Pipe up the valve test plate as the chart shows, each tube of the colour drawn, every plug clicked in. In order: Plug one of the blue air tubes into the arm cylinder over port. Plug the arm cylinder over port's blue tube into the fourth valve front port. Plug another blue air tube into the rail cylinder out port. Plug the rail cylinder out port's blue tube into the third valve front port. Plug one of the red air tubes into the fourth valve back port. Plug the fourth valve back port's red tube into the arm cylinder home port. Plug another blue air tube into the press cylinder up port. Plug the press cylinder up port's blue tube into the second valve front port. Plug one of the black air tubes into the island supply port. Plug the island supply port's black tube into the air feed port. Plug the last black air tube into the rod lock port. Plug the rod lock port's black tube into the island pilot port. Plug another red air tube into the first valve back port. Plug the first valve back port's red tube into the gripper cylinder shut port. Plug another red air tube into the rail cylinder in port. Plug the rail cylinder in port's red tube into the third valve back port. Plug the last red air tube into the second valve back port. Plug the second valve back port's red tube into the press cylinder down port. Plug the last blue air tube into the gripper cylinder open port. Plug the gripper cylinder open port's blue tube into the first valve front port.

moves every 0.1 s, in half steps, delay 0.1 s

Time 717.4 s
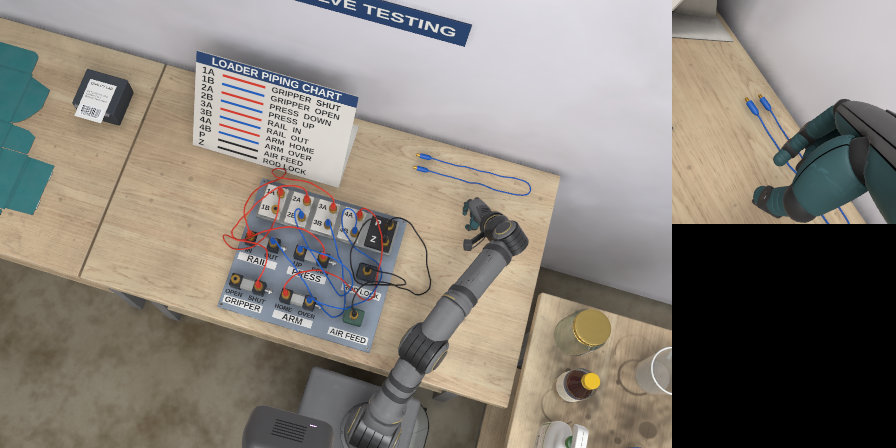C573 R594953386483599499486499599013t513522604i513557605m505537563e559909301

B507481500
B503490500
hold
hold
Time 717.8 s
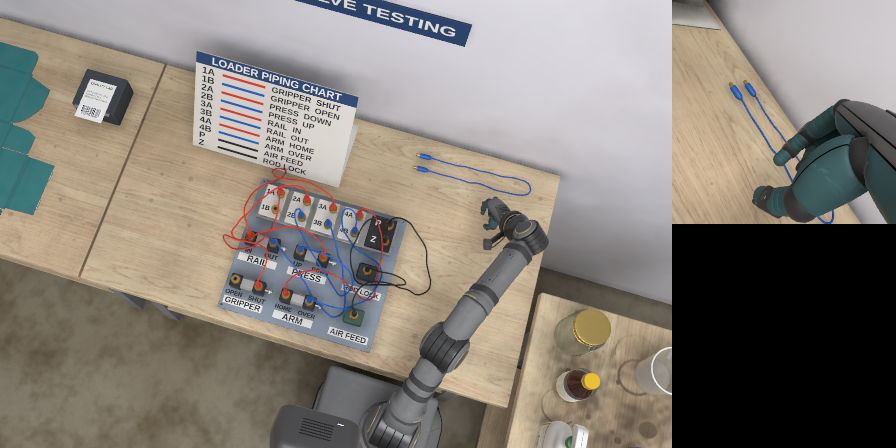C573 R604953387483599499486499599013t513522604i513557605m505537563e568909301

hold
hold
R492500517500510508500
R481500537498522518500
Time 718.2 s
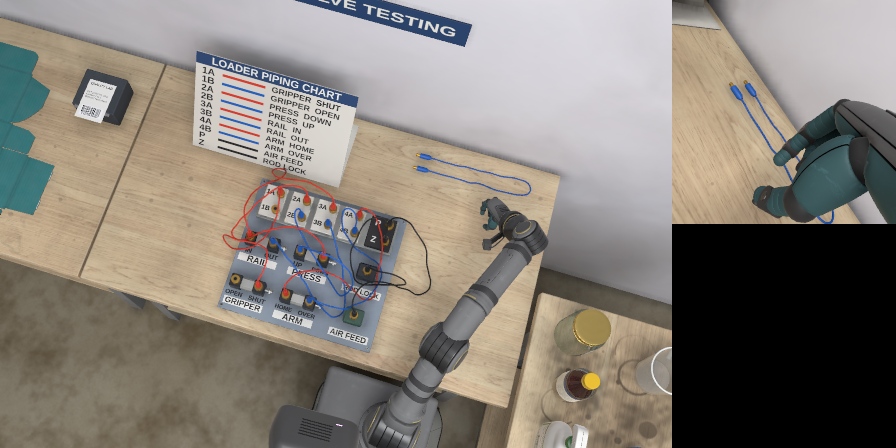C573 R603953386483599499486499599013t513522604i513557605m505537563e568909301

R465500568499536529500
R451500593499546537500
R438502615504554544500
R428504629507560547500
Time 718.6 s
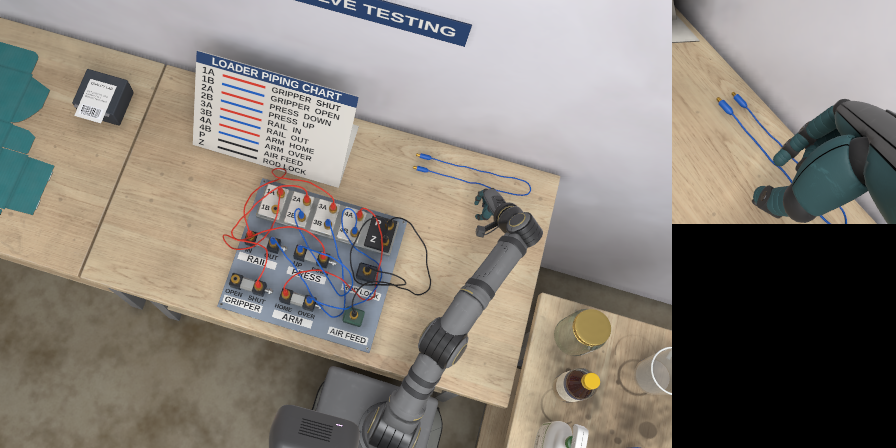C573 R598953395471596501502499600013t513522604i513557605m505537563e568913305

R425514634513564548500
R426530630515564549500
R439564607520562546500
R455596578523558542500
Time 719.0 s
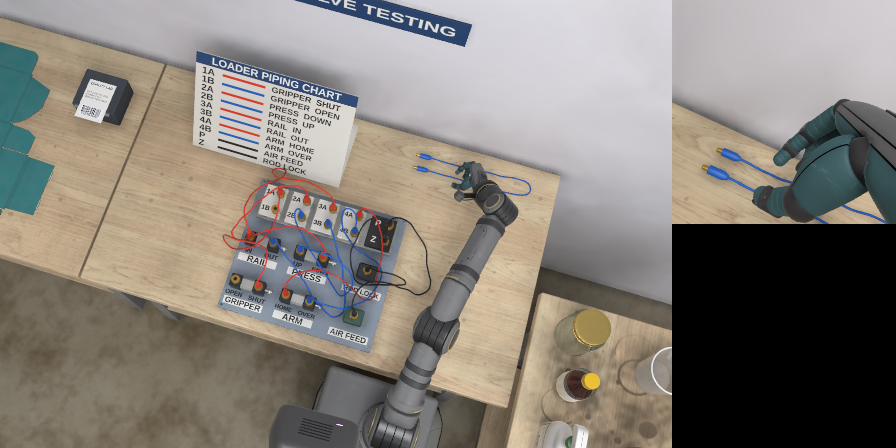C573 R586955416451585519535500594013t513522604i513557605m505537563e565921313

R475622543518544529500
R488630518510528517500
R497616503
R500592498
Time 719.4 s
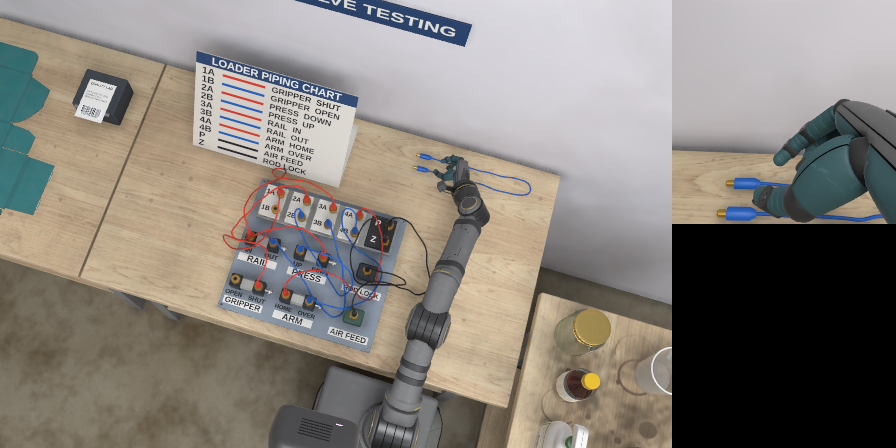C573 R580971427443572541558500581013t513522604i513557605m505537563e562923315

R503556497
hold
hold
hold
